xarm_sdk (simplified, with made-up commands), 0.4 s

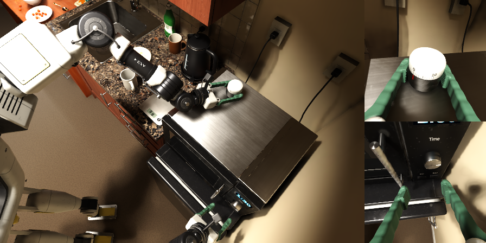R 776 13 1014, 55 41 -73, 71 -69 15, 64. L 851 488 1161, 89 38 -26, 39 -92 0, 59. Camera 629 -47 1912, 1 46 -89, 100 0 1
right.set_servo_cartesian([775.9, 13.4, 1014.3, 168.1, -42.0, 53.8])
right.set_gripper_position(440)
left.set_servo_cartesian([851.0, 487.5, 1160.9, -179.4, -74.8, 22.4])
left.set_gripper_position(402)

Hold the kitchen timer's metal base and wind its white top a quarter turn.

right.set_servo_cartesian([746.5, 44.8, 1052.5, 175.3, -41.7, 50.5])
left.set_servo_cartesian([827.3, 456.5, 1194.0, -164.2, -74.6, 2.9])
left.set_gripper_position(335)
